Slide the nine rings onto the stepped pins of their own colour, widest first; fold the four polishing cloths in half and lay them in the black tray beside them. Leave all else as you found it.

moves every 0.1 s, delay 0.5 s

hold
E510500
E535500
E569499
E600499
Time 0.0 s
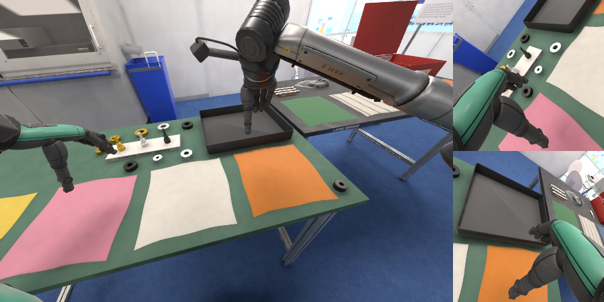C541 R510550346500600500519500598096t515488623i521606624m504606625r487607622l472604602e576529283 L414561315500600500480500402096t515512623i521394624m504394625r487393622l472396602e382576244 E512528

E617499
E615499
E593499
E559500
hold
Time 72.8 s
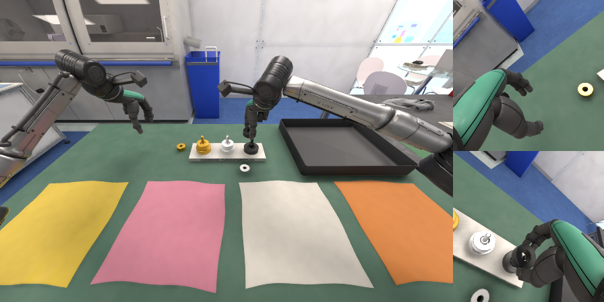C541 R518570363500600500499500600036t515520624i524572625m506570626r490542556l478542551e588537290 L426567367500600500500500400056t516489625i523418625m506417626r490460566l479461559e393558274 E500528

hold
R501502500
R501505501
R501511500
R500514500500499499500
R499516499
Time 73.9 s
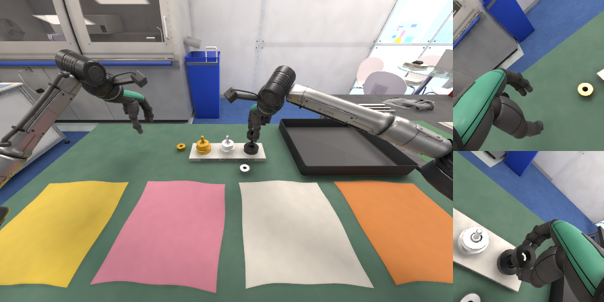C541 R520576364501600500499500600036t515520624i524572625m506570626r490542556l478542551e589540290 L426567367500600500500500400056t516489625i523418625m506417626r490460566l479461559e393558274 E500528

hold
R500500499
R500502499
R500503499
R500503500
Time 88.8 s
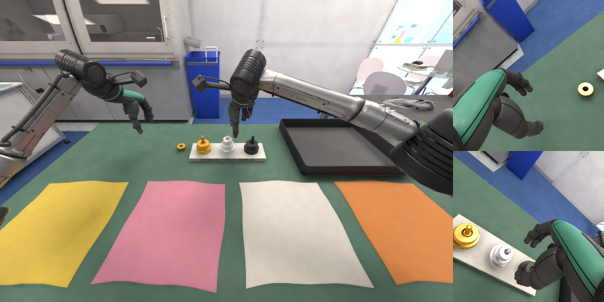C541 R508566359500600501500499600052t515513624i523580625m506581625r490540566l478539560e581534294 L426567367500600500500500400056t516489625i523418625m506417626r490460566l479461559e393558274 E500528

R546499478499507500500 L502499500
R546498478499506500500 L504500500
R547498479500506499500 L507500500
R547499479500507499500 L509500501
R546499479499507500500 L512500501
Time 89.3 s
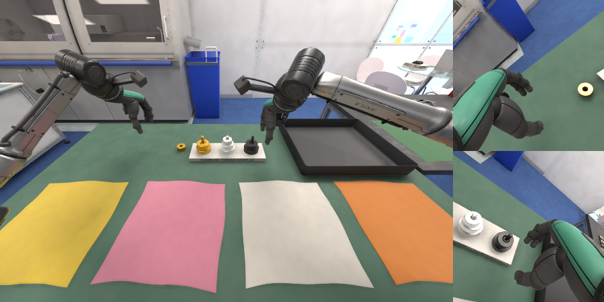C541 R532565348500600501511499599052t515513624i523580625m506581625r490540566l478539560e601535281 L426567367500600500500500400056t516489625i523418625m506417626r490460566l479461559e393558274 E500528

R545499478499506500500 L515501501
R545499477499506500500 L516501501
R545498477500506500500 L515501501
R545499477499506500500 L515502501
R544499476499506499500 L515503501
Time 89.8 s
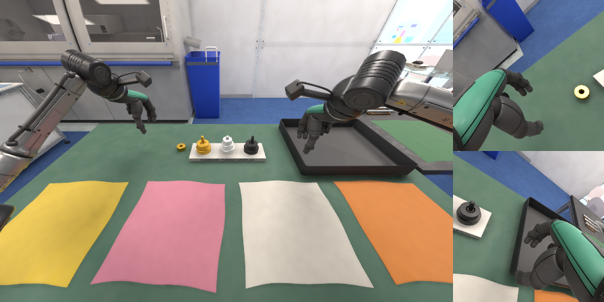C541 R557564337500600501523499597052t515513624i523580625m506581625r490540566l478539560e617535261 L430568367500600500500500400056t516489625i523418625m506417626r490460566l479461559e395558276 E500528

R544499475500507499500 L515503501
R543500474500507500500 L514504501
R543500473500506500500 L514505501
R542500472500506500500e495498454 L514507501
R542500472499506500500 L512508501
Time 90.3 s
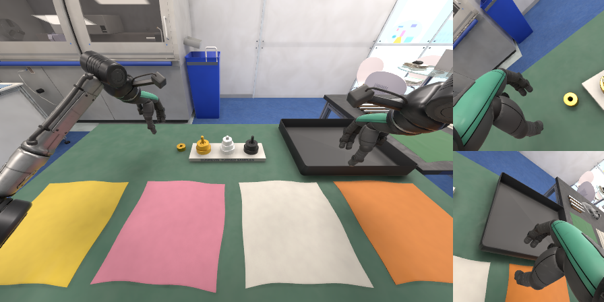C541 R581564325500600500533500594052t515513624i523580625m506581625r490540566l478539560e625532236 L438569368500600500500500400056t516489625i523418625m506417626r490460566l479461559e399559279 E500528

R542501471499506500500 L511509501
R541502470500507499500 L511511501
R540502469500507500500 L509512501
R540502469500506500500e484501466 L508512501
R540502469499506500500e485504470 L507513501
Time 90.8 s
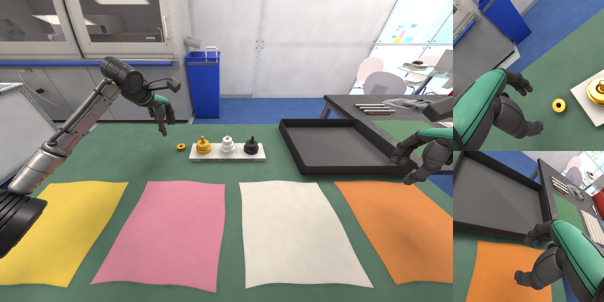C541 R603565311500600500544500590052t515513624i523580625m506581625r490540566l478539560e624530211 L445572369500600500500500400056t516489625i523418625m506417626r490460566l479461559e402561281 E500528

R539501469499506499500e484502471 L505514501500499500500
R539502468500507499500e484502475 L503514500
R538504468500507500500e484502477 L503515500
R538506469500506500500e486503481 L502514500
R534517472499504500500e488505485 L501516500
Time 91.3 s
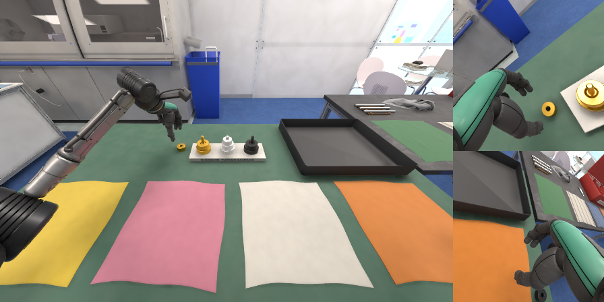C541 R625566295500600500554500584052t515513624i523580625m506581625r490540566l478539560e616530190 L450579369500600500500500400056t516489625i523418625m506417626r490460566l479461559e405563281 E500528

R528529477 L500515500
R518534485 L500514500
R509532493500500499500 L500510500
R503525497e498504498 L499507500
R500516499e499505499 L499505500
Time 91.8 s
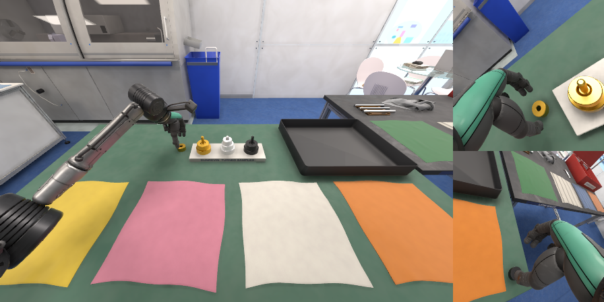C541 R645570279500600500563500578052t515513624i523580625m506581625r490540566l478539560e609532179 L452587370500600500501500400056t516489625i523418625m506417626r490460566l479461559e405567280 E500528

R499508500 L500503500
hold
hold
hold
R500500500 L499502500t499496500i500504500m500505500
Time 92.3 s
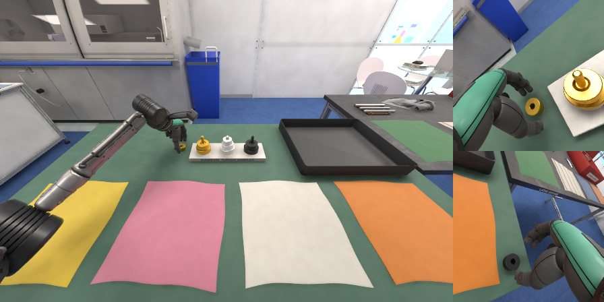C541 R650585275500600500563500577052t515513624i523580625m506581625r490540566l478539560e606533176 L452592369500600500501500400056t516489625i523418625m506417626r490460566l479461559e405569278 E500528

R499502500 L499504499t499490500i500510500m500511500
R498504499 Lt500488500i500512500m500513500
R497505499 Lt500489500i500512500m500513500
R497507499 Lt500489500i500512500m500513500
R497508499 Lt500490500i500506500m500501499
R498509499 Lt500499499i500501499m500503498
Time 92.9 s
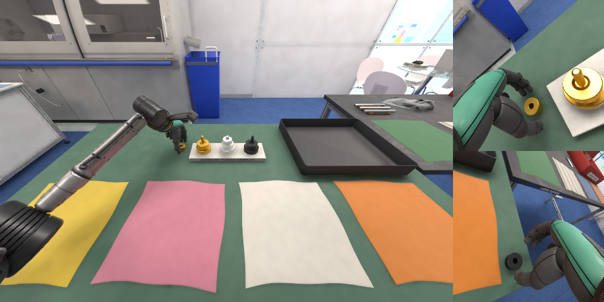C541 R650586275500600500563500577052t515513624i523580625m506581625r490540566l478539560e606533176 L451593369500600500501500400049t515486625i523422626m506422626r490460566l479461559e405569278 E500528

R499509499 Lt501492497i499503498m500505497r500500499
R500508500 Lt501487496i499507498m499510497r500500497l500500498
R500506500 Lt501487497i499506499m499508498l501500497
R500504500 Lr500500497
R500502499 Lt501487497r500500497l501499497
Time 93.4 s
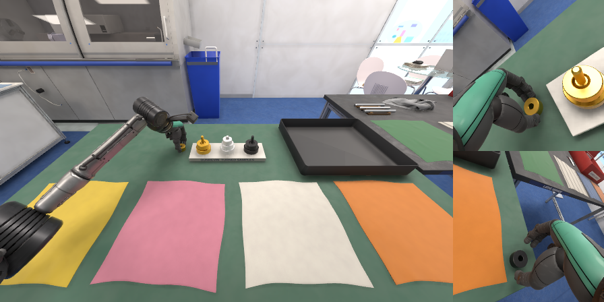C541 R649590275500600500563500577052t515513624i523580625m506581625r490540566l478539560e606533176 L451593369500600500501500400029t515476625i524433626m507432626r490460566l479461559e405569278 E500528

R500501500 Lr500500497
Lt501486497i499506499r500500497l500500498
Li499506498r500500497l500500498
Lm500508497l500500498
Rt500503500i500497500m500497500 Lt501485496i499507498r500499498l500499498
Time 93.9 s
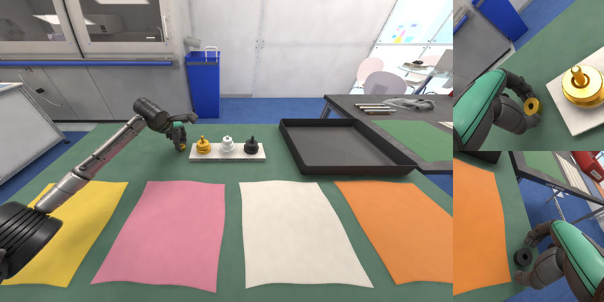C541 R649593275500600500563500577052t515513624i523580625m506581625r490540566l478539560e606533176 L451593369500600500501500400027t515476624i523434625m506433626r490460562l479461556e405569277 E500528

R500501499500501500500t500508500i500492500m500492500e500504500 L500495500
R500503499t500512500i500488500m500488500 L500490500r499499498l500499499
Rt500511500i500488500m500488500 L500482500r499499499l500499499
Rt500510500i500488500m500488500 L500477499
Rt499500500i500495500m500495500 L500470499t501483496i499508498m500509497r500498499l500499499
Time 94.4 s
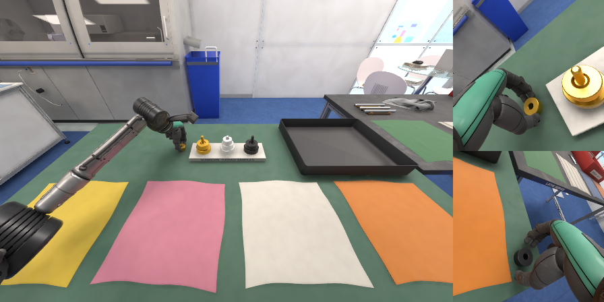C541 R649593275500600500563500577052t515514624i523580625m506580625r490540566l478539560e606533176 L451593369500600500501500400027t515476624i523434625m506434626r491460558l479460553e405569277 E500528

Rt500502499i500498499m500499499 L501467499
Rt501509497i499496498m500498498r500500498l501500498 L506467499
Rt502517496i499494498m500495498r500500497 L512470497e505486511
Rt502518496i499492498m499493498l501500497 L521478495
Ri499491498m499492498r500500497l501500497 L527487493
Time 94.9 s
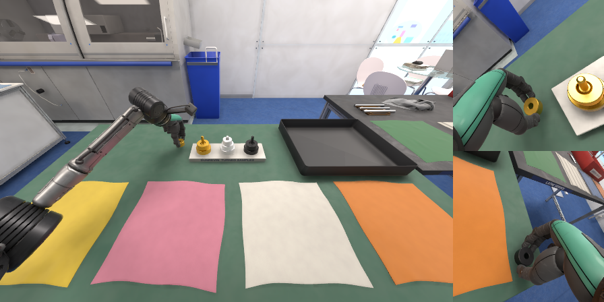C541 R649594275500600500564500577029t515523625i524567626m506566626r490540566l478539560e606535176 L451584369500600500501500400027t515475624i523434625m506433626r490458557l478459551e405566280 E500528

R500500500r500500497 L531494492
Ri498490497m500493497l501500498 L532497492
Rr500500497l500500498 L528499493
L523499494
Rr500501497l500500498 L516500496
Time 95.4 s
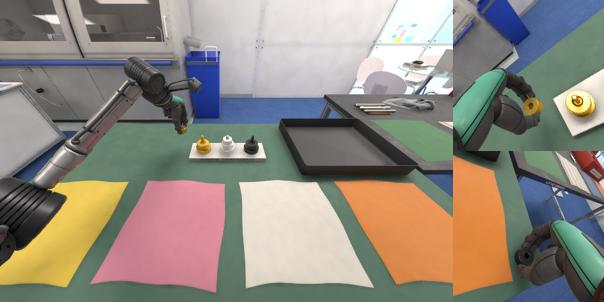C541 R649594274500600500564500577027t515525624i524567625m506566625r490540563l479539557e606534176 L459571367500600500501500400027t515475624i523434625m506433626r490457556l478458551e409560285 E500528

L510500498
Rr500501498l500501498 L504499499
L501499499501501500500
hold
Rr500501499l500501499 L500500500500500500500
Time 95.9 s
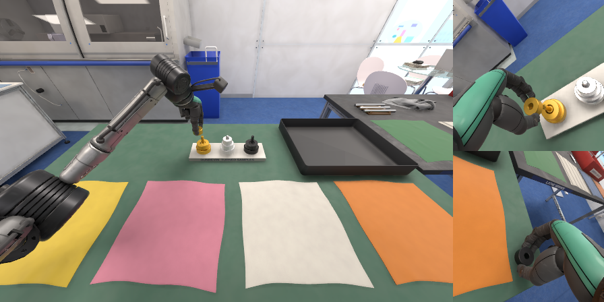C541 R649594274500600500564500577026t515525624i523567625m506566625r490540559l479539554e606535176 L473570364500600500501500400027t515475624i523434625m506433626r490457556l478458551e417560288 E500528

L500499500
hold
Rr500501499l500501499 L501501500
L501503501
L501505500499500500500
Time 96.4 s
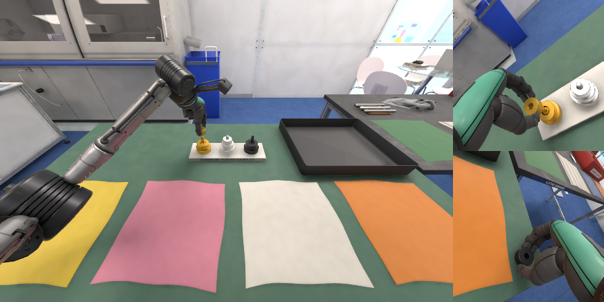C541 R649594274500600500564500577026t515525624i523567625m506566625r490541557l478540552e606535176 L474570364500600501500501400027t515475624i523434625m506433626r490457556l478458551e417561289 E500528

L500504500
L500504500
L500504500
L500505500
L500505500
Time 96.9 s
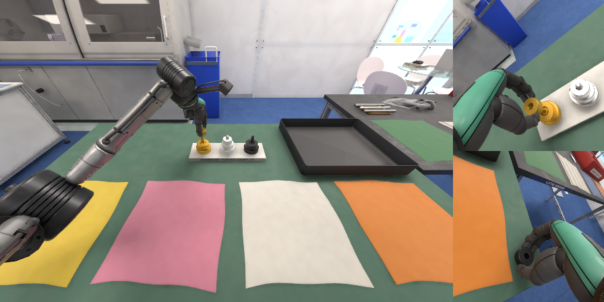C541 R649594274500600500564500577026t515525624i523567625m506566625r490542556l478542551e606535176 L474571364500600500500500400027t515475624i523434625m506433626r490457556l478458551e418561289 E500528

L499505500t500483495
L499504500
L500504500
L500505500
L500505500
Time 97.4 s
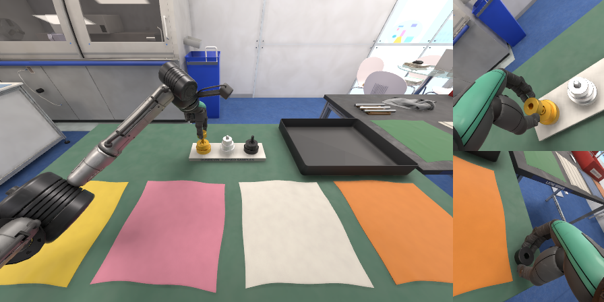C541 R649594274500600500564500577026t515525624i523567625m506566625r490542556l478542550e606535176 L475575364500600499500499400027t515475624i523434625m506434626r490457556l478458551e417562288 E500528

L499505500
L499504500
L500505500
L500505500
L499505500
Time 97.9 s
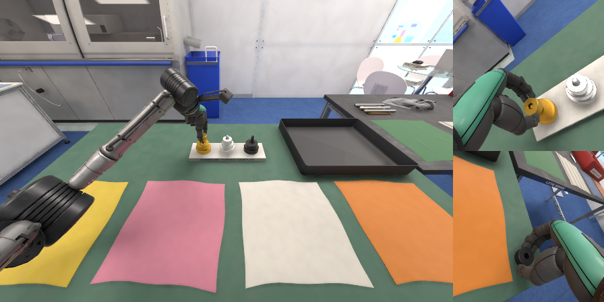C541 R649594274500600500564500577026t515525624i523567625m506566625r490542556l478542550e606535176 L475577364500600499500499400027t514476624i523434625m506434626r490457556l478458551e417564287 E500528

L499504500
L500505500
L500505500
L500505500
Rt500517496r499501500 L500499500
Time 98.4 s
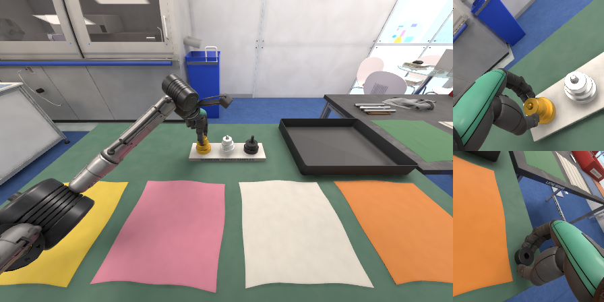C541 R649594274500600500564500577026t515525624i523567625m506566625r490542556l478542550e606535176 L475580364500600500500500400027t514476624i523434625m506434626r490457556l478458551e417565286 E500528

hold
hold
L500500500
hold
hold
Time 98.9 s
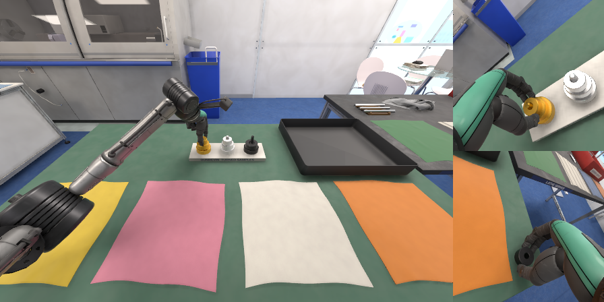C541 R649594275500600500564500577026t515525624i523567625m506566625r490543556l478542550e606535176 L475580364500600500500500400027t514476624i523435625m506434625r490457556l478458551e417565286 E500528

R500493500 Lt501489498i500505499m500505499
R500485500 Lt500498500i500501500m500501500
R500475500 L499500500t500501500i500499500m500499500
R499467501t503517496e499497499 Lt500501500i500498500m500498500
R495460504500499500500e501498501 Lt500502500i500498500m500498500
R490457509500498500500e504497504 Lt500502500i500497500m500497500
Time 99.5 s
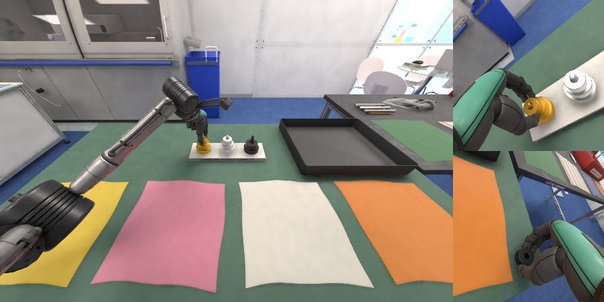C541 R649593274500600500564500577026t514525624i523567625m506566625r490543556l478542550e606534176 L475580364500600500500500400027t514476624i523435625m506434626r490457556l478458551e417565286 E500528

R480465517500495500500 Lt500507500i500491500m500491500r500501502l500501502
R471476525500493501500 Lt501509500i500488500m500488500r500503504l500501503
R465487530500493501500 L500496500t501507500m500491499r500502506l501502506
R463494531500493500500e515498519 L500491500r500501504l500500504
R462497531500492500500e516501522 L500485500r500500502l500500502
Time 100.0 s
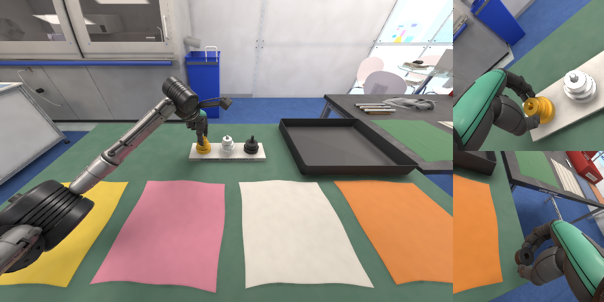C541 R647577275500600500563500577026t514525624i523567625m506566625r490543556l478542550e606532176 L474580364500600500500500400032t514478624i524432625m506431626r490457556l478458551e417565286 E500528

R462497532501492501500e517501526 L500480499r500500502l500500502
R463497532501493501500e517499529 L500476497
R463497531500493500500e517499532 L498475493r500500502
R461498530500492500500 L494482485r500500502l500500502
R461498530501492500500 L491490477r500500502
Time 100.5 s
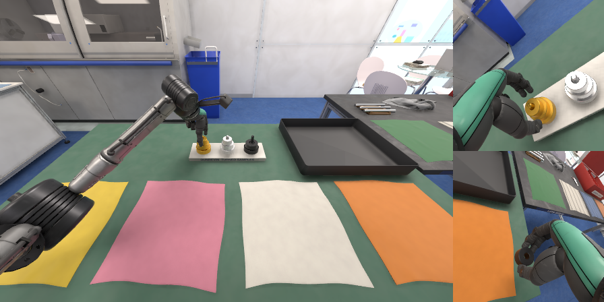C541 R629568291500600500552500585026t515525624i523567625m506566625r489543556l478542550e614530186 L474577364500600500500500400052t515487624i524420625m506420625r490459562l478460556e417564287 E500528

R461498530500493500500 L489496473r500500502
R460498530500493500500 L489498472500499500500l501501501
R460498529501493500500 L489500472
R460499528501492501500 L489499473
R460499528500492501500 L489499472
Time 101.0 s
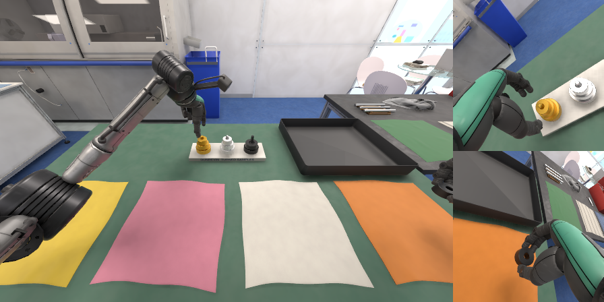C541 R608567307500600500540500592026t515525624i523567625m506566625r489543556l478542550e622530203 L472567358500600500500500400052t515487624i524420625m506420625r490460565l478460559e415561287 E500528

R460500528500493500500 L489499472e483501488
R460500527500493500500 L489499473e478493488
R459500526501492500500 L490499473e474486488
R458500526501492500500 L491499476e475484489
R458501526501493500500e486503544 L492499481e480486490
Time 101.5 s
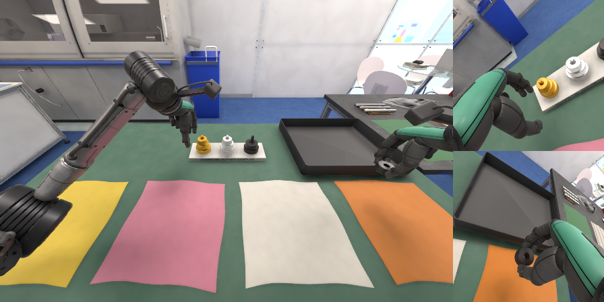C541 R589567321500600500528500596026t515525624i523567625m506566625r489543556l478542550e626531227 L467566345500600501501501400052t515487624i524420625m506420625r490460566l479461560e406565281 E500528

R459501526500493500500 L495499487500500500500e486489493
R459501525500493500500 L497499491e491491495
R458502524501493500500
R458501524501493500500
R458502524500494500500
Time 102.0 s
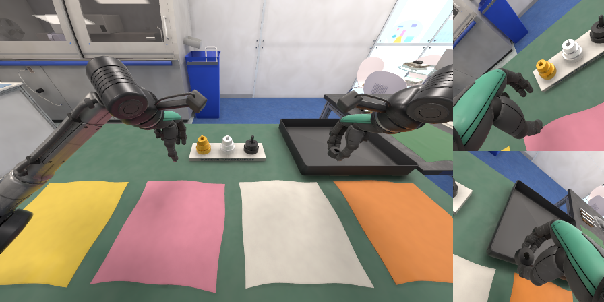C541 R567567335500600500514500599026t515525624i523567625m506566625r489543556l478542550e621535253 L462566331500600500501500400052t515487624i524420625m506420625r490460566l479461560e394559275 E500528

R459502525501496501500 L500500500
R459502525
R460502524501500500500
R465502521t503517495m501494498
R472502517
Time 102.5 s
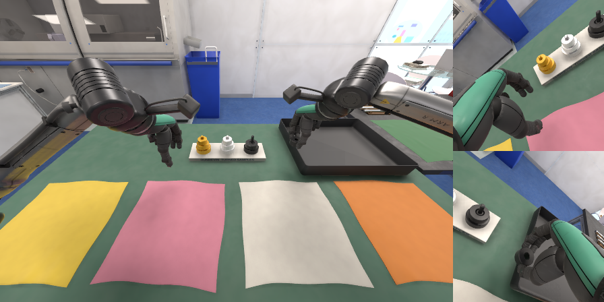C541 R543568350500600499501501600026t515525624i523567625m506566625r489543556l478542550e608536274 L461566328500600500501500400052t515487624i524420625m506420625r490460566l479461560e392557273 E500528

R481501512
R489501507
R495500503
hold
hold
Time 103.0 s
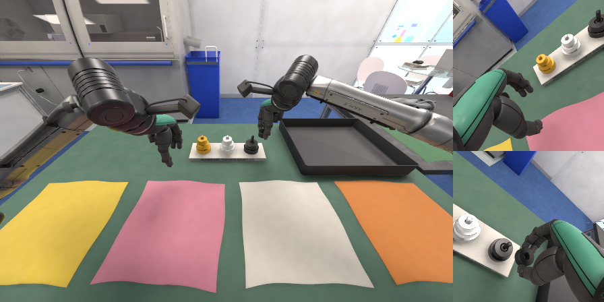C541 R525570361500600500499501600026t515525624i523567625m506566625r489543556l478542550e592536288 L461566328500600500501500400052t515487624i524420625m506420625r490460566l479461560e392557273 E500528

hold
R500500500
R501502500
R501504500
R500505499
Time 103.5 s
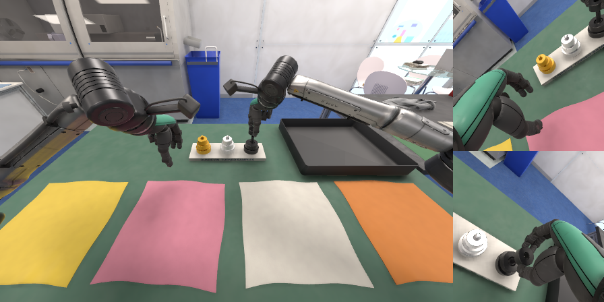C541 R520570364500600500499500600027t515525624i524567625m507566625r489543556l478542550e588537290 L461566328500600500501500400052t515487624i524420625m506420625r490460566l479461560e392557273 E500528

R500505499
R500504500
R500504500
R500504500
R500505500
R500505500
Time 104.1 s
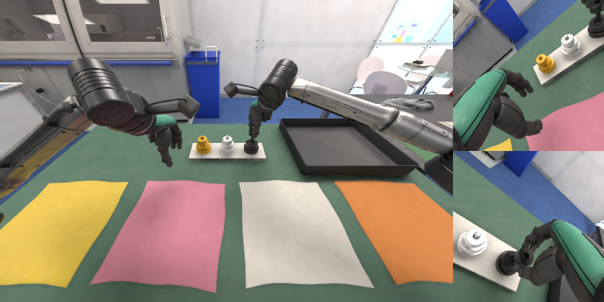C541 R520572364500600500499500600027t515525624i524567625m507566625r489543556l478542550e589538290 L461566328500600500501500400052t515487624i524420625m506420625r490460566l479461560e392557273 E500528

R501504500
R501504500
R500504500
R500505500
R500505500
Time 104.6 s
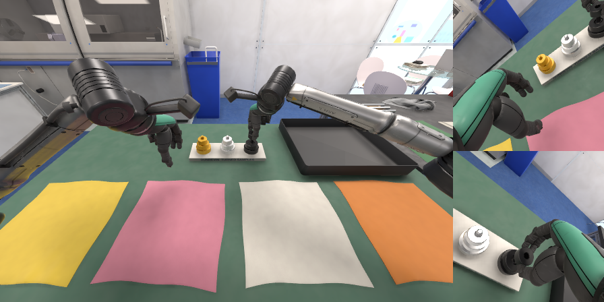C541 R520575364500600500499500600027t516525624i524567625m507566625r489543556l478542550e589539290 L461566328500600500501500400052t515487624i524420625m506420625r490460566l479461560e392557273 E500528

R500504500
R500504500
R501504500
R501505500
R500505500
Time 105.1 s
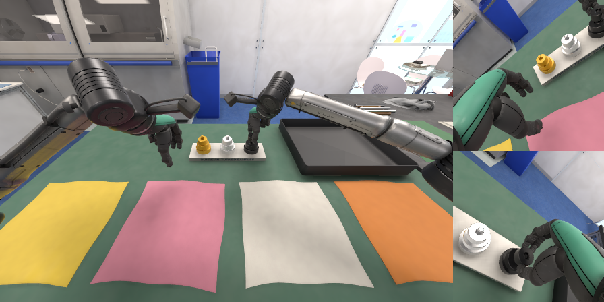C541 R520577364500600500499500600027t516525624i524567625m507566625r489543556l478542550e589540289 L461566328500600500501500400052t515487624i524420625m506420625r490460566l479461560e392557273 E500528

R500504500
R500504500
R500505500
R500500500
hold
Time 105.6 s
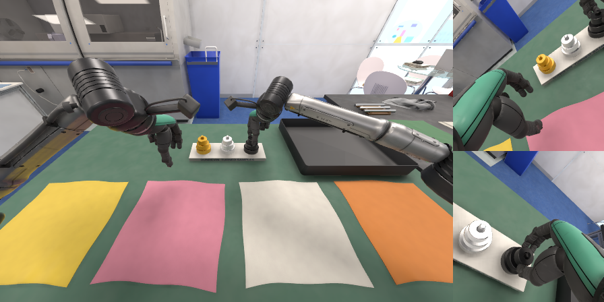C541 R520580364500600500499500600027t516525624i524567625m507566625r489543556l478542550e589541289 L461566328500600500501500400052t515487624i524420625m506420625r490460566l479461560e392557273 E500528

hold
hold
hold
hold
Rt500514497i499492498m500496499
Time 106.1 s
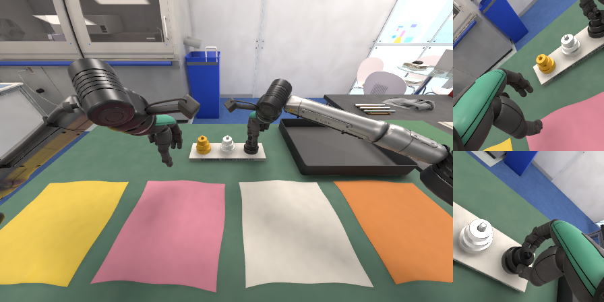C541 R520580364500600500499500600027t516525624i524567625m507566625r489543556l478542550e589541289 L461566328500600500501500400052t515487624i524420625m506420625r490460566l479461560e392557273 E500528

Rt500505499i500497499m500498499
Rt500499500i500501500m500501500
Rt500499500i500501500m500501500
Rt500498500i499502500m500502500
Rt500498500i500502500m500503500
Rt500495500i500506500m500507500r500499501l500500501
Rt500490500i500511500m500512500r500498504l501499504
Rt500493500r500499503l501497504
Rt500495500r500498506l501499504
Rr500500504
Rr500500504l500500502
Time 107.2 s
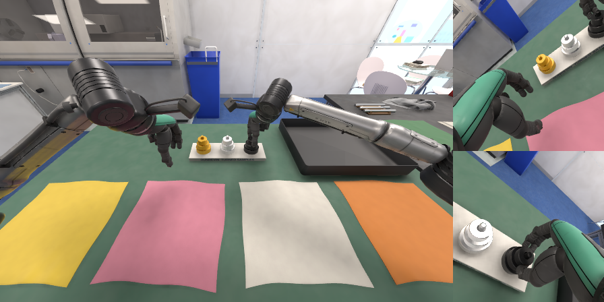C541 R520581364500600500499500600033t515522624i524570625m507569625r489543556l478542550e589541289 L461566328500600500501500400052t515487624i524420625m506420625r490460566l479461560e392557273 E500528

Rr500501503l500500502
Rr500500502
Rr500500502l501500502
Rr500499501
R501499500r500499501
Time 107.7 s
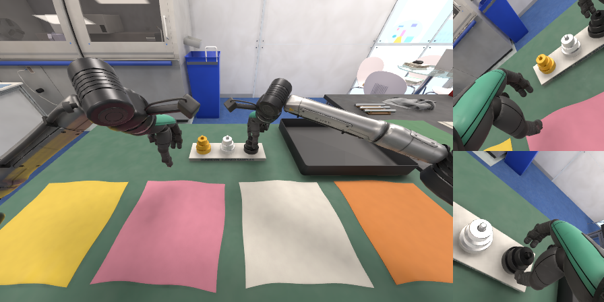C541 R520580364500600500499500600052t515513624i524580625m507580625r490541562l478540556e589541289 L461566328500600500501500400052t515487624i524420625m506420625r490460566l479461560e392557273 E500528

R501495500r500499501l500500501
R500491500
R500484500l500499501 L501500499
R500478499 L502501499
R500477492 L504501498
R500480483 L505502498500500499500
R501487474 L506503497
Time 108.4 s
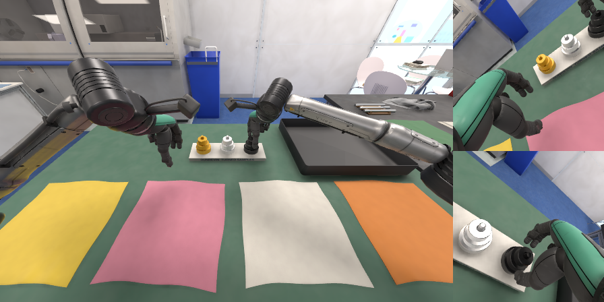C541 R520579364500600500499500600052t515513624i524580625m507580625r490540566l479540559e589540289 L461566328500600500501500400052t515487624i524420625m506420625r490460566l479461560e392557273 E500528

R502496469499500501500 L507503496500500499500
R502501467499500502500 L508503496500500499500
R502502467 L509504497500500499500
R502502467500500501500 L508504497500501499500
R502501467500500501500 L507503497501501498500
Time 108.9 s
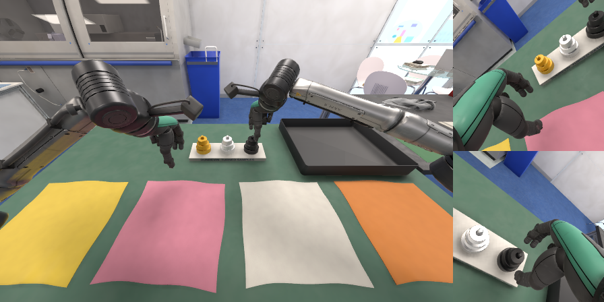C541 R520569359500600501499499600052t515513624i524580625m507580625r490540566l478539560e592536288 L463567327501600500501500400052t515487624i524420625m506420625r490460566l479461560e393558274 E500528

R501501466500500502500 L508503497
R501502467 L508503497500500499500
R502502471499500501500 L507503497
R502501477499500501500 L505503498500500499500
R501501483 L503502498
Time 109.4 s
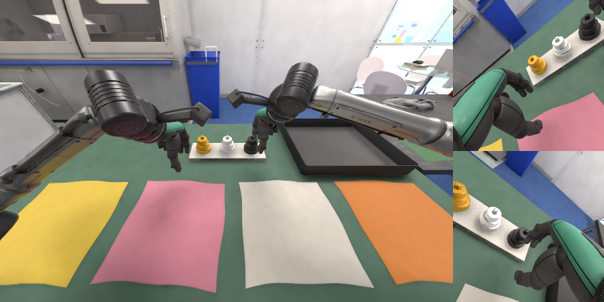C541 R522570340497600501499499600052t515513624i524580625m507580625r490540566l478539560e600537281 L468569325503600501500501400052t515487624i524420625m506420625r490460566l479461560e394560274 E500528

R500500489 L502501499
R500500495
hold
hold
hold
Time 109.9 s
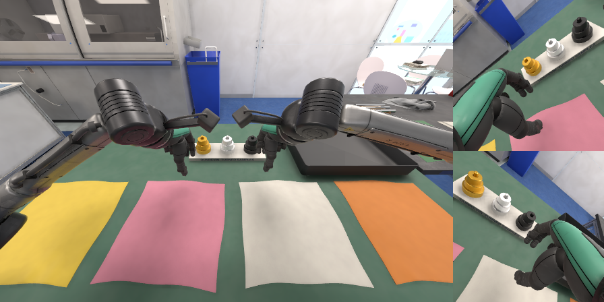C541 R522571326495600501500499600052t515513624i524580625m507580625r490540566l478539560e606538276 L471571324505600501501501400052t515487624i524420625m506420625r490460566l479461560e396561275 E500528

hold
B499497500
B498492500
R501499499 L502499499 B497486500
B495479500
B494473500
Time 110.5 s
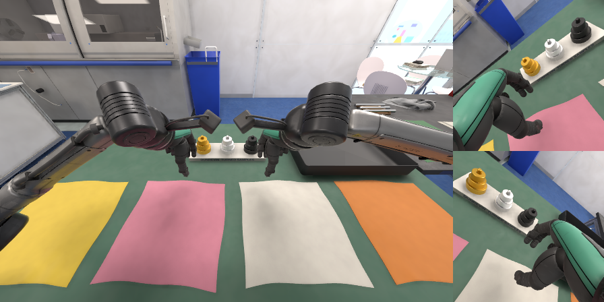C541 R523571325495600500500500600052t515513624i524580625m507580625r490540566l478539560e606538276 L471571324505600501501501400052t515487624i524420625m506420625r490460566l479461560e396561275 E500528

B493468500
B492463500
B490457500
B489453500
B488450500
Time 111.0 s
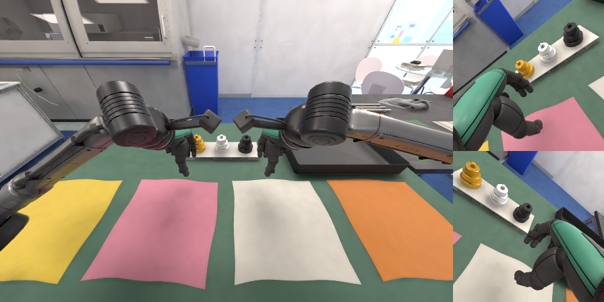C541 R523571325495600500500500600052t515513624i524580625m507580625r490540566l478539560e606538276 L471571324505600501501501400052t515487624i524420625m506420625r490460566l479461560e397561275 E500528

B488447500
B487444501
B487442501
B486441500
B486440500
